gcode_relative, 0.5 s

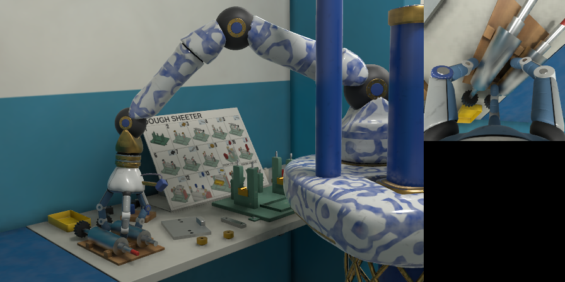R 137 579 37, -8 13 -99, -54 83 15, 65, tips 0 -41 147, 35 20 147, -35 21 147. Base. Camera -976 555 407, 97 -17 -15, -18 -98 -3

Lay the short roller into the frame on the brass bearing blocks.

G91 G1 X0.1 Y0.3 Z-2.7 A0.0 B0.0 C0.0 S52.4
M100 (thumb) 0.0 9.1 0.0
M100 (index) -7.1 -4.1 0.1
M100 (middle) 8.0 -5.1 0.1
